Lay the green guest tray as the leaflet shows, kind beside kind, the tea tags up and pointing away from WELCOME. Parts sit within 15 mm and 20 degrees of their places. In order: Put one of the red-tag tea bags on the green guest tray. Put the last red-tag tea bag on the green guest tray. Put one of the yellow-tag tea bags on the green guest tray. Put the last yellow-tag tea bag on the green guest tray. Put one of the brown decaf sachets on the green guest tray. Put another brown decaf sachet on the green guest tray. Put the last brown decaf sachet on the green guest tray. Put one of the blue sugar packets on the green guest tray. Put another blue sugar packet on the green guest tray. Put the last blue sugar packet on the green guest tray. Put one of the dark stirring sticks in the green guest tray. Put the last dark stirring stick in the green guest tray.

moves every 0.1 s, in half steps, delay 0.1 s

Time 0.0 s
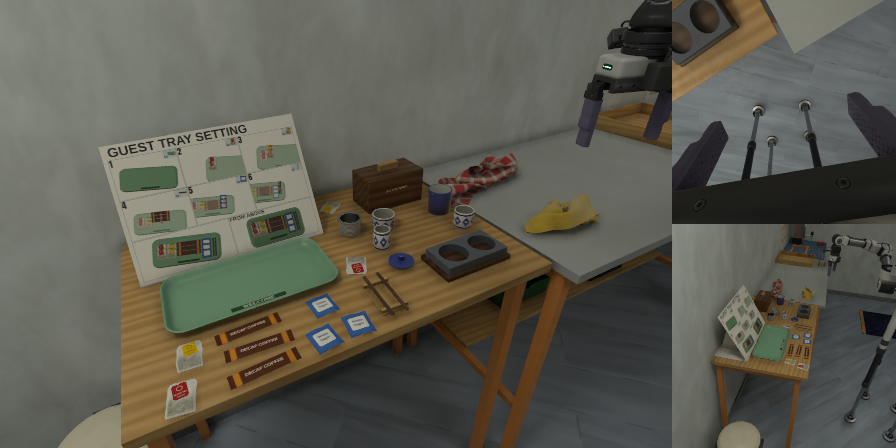C531 R609564404500600499599500515110e671520339

hold
B504501500
B513503500
B527505499
B541508499
B552510499
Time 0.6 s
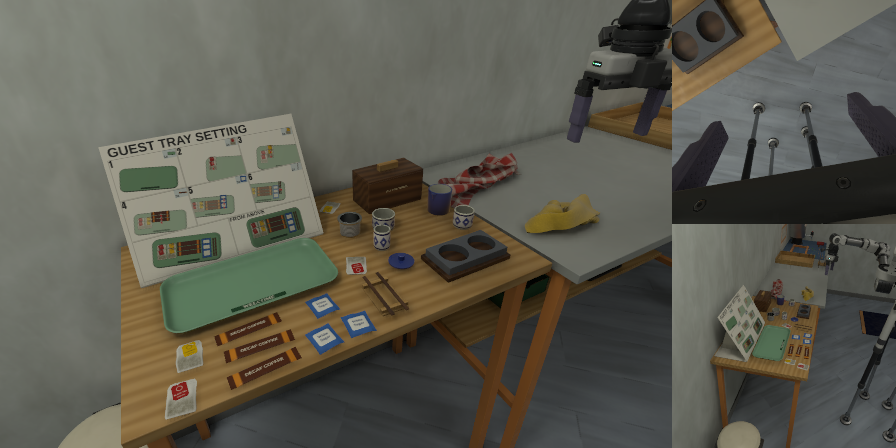C531 R607564410500600499599500515110e669520343

B559512499
B563513499
B564513499
B561512499
B555511499
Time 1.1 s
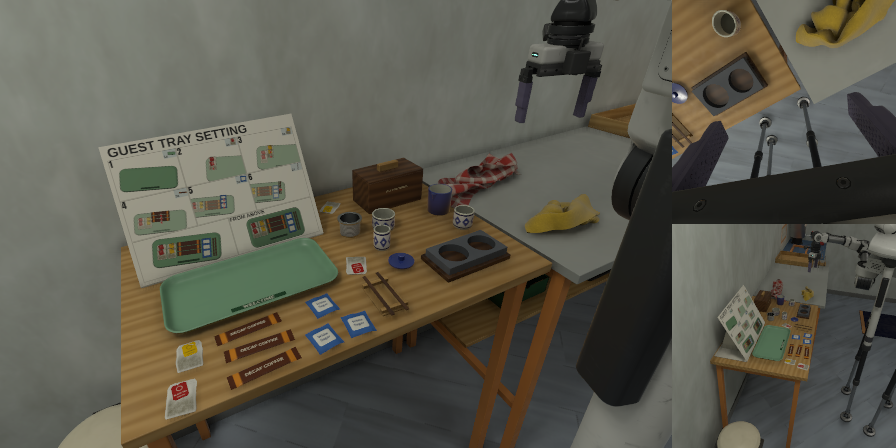C531 R597564440500600499599500515110e659520372

B545510499
B534507499
B521504500
hold
hold
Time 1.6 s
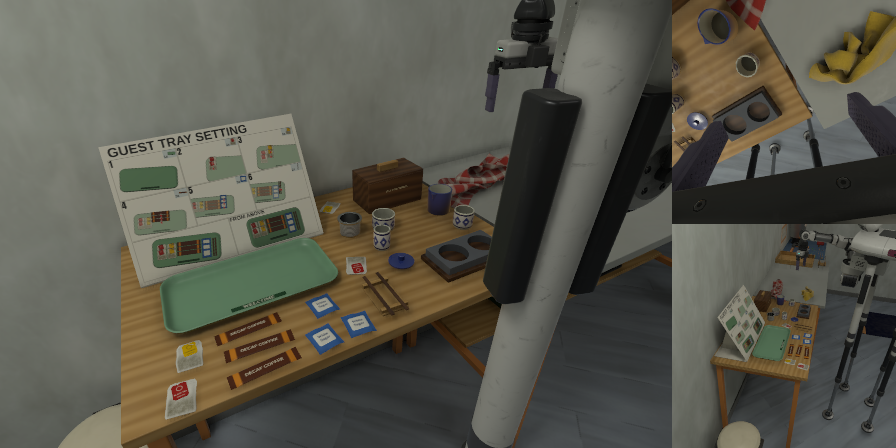C531 R591564459500600499599500514110e652520393

hold
hold
hold
hold
hold
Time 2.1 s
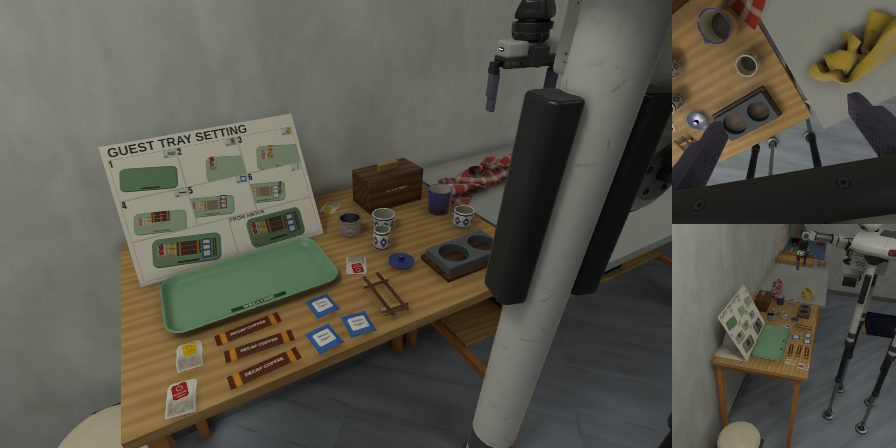C531 R591564458500600499599500514110e652520393

R485500490500494500460
R467500477500486500460
R437500457500472500460
R412500440500458500500e486494524
R394500428500444500500e477492537
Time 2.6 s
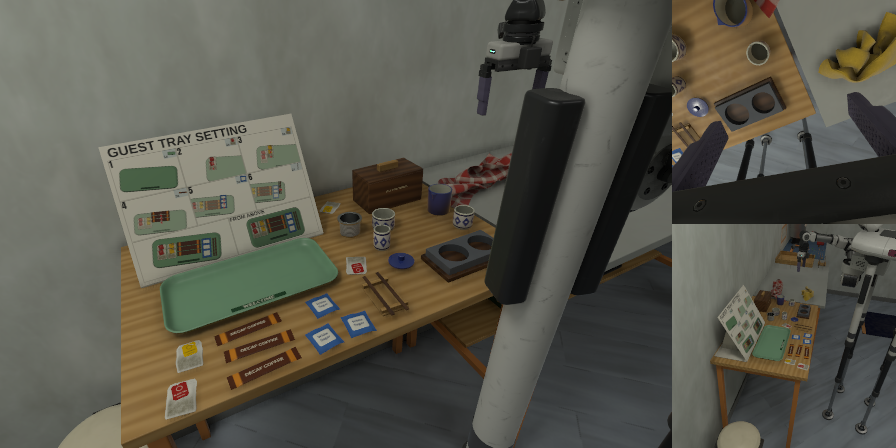C531 R582564452501600499596500528104e651520394

R386500422500436500460e468494551
R384500418499430502471e459500564
R383500420499428502500e445498574
R383502420499428502500e430494581
R383506420500428500500e417492586
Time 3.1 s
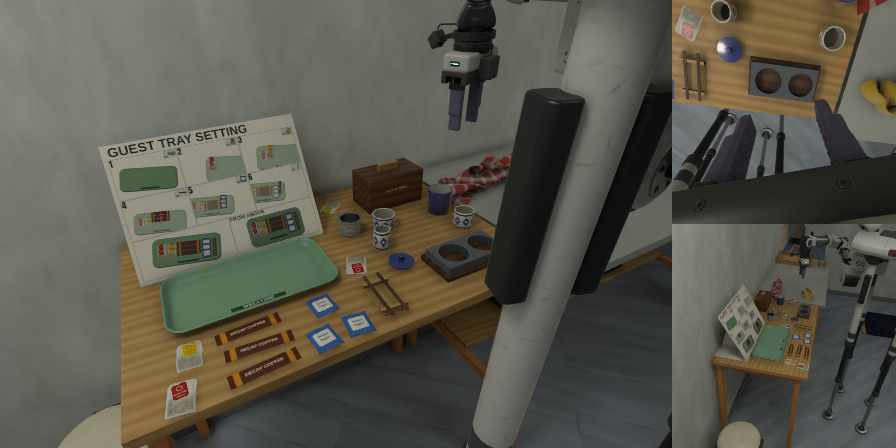C531 R553564432501600500564499577053e642518408

R384516418500426500500e403494589
R384532418499426502500e387500587
R383548420499428502500e372506584
R383560420499428502500e357512579
R383568420499428502500e342518569
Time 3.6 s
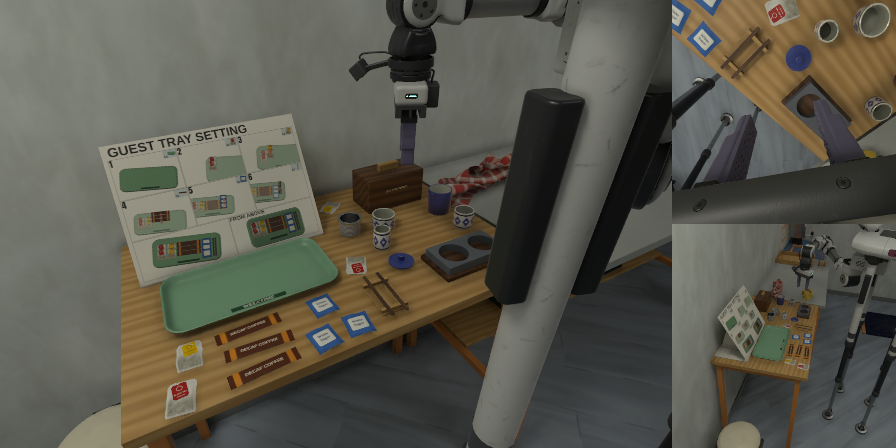C531 R524572411501600501505499600053e616517430

R381570419499426502500e332524555
R381570419499426502500e326530538
R381570419499428502500e326536521
R383570420499428502500e328540504
R383572420501428503500
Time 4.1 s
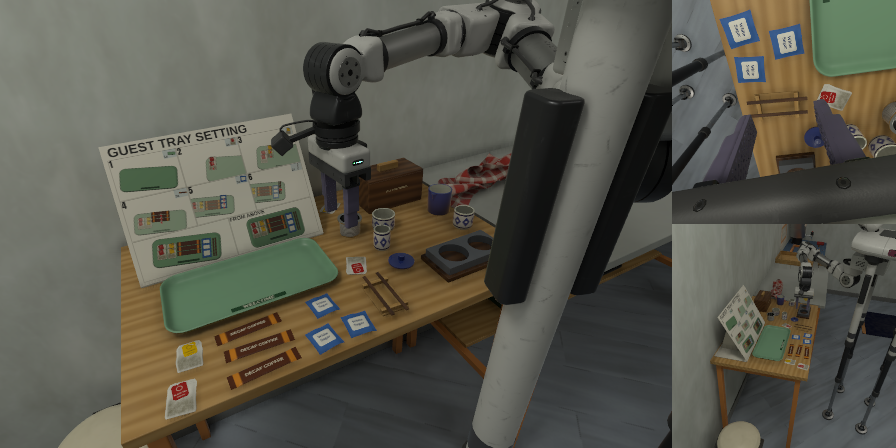C531 R495589390501600500443500582053e573523442

R383572420502428501500
R383572420502426501500e347552458
R383572420499426502500e359550445
R383572420499428502500e371552436
R383572420501428503500e378552424
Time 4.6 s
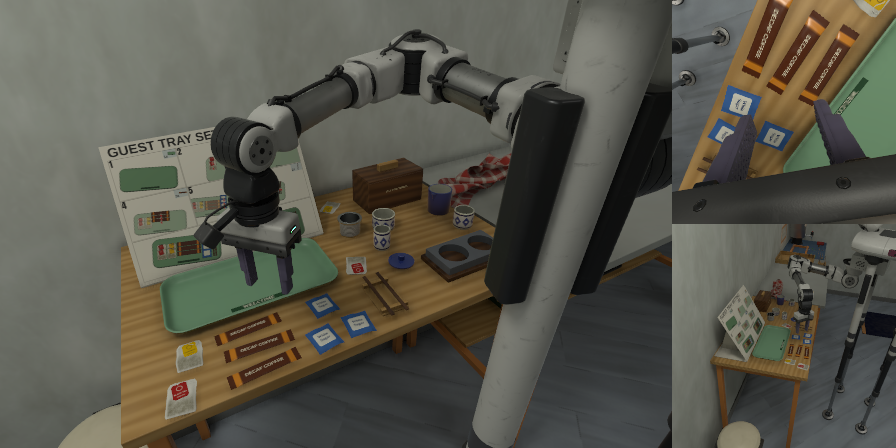C531 R465607369501600500405501531053e532535434

R383570420501430503500e389552417
R387566425501438503500
R398560433501450503500
R423546450502466501500
R451528469502478501500e462516450
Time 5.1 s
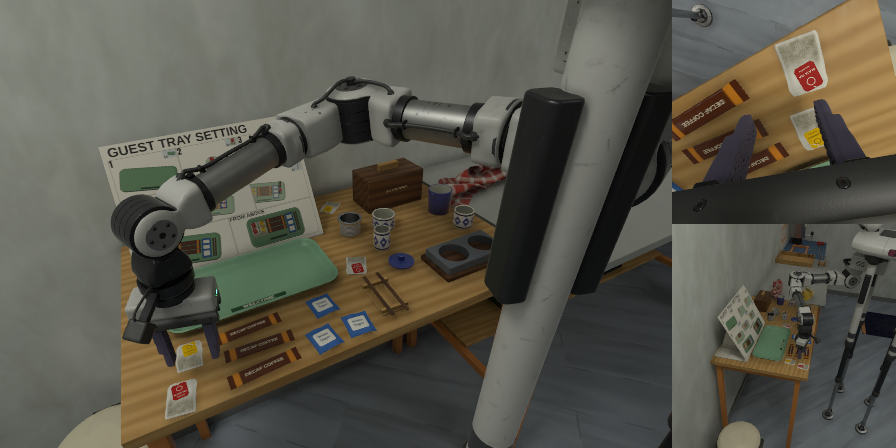C531 R438623349501600500402501478053e505549413

R475514488e484504477
Re498502496
R497502501499500502500
hold
R500500500
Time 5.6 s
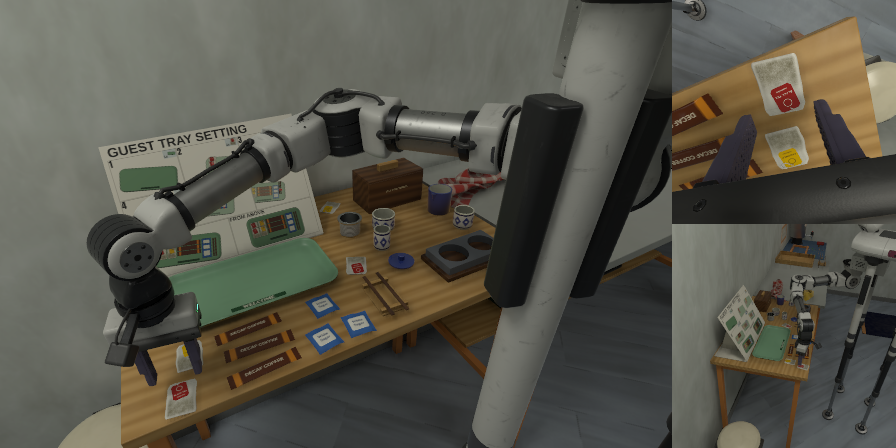C531 R433626347500600500404500471053e500551406

R504510491500502500500
R506522480500504500500
R506538480
R503544488500502500500e493520488
R503538495e497514493
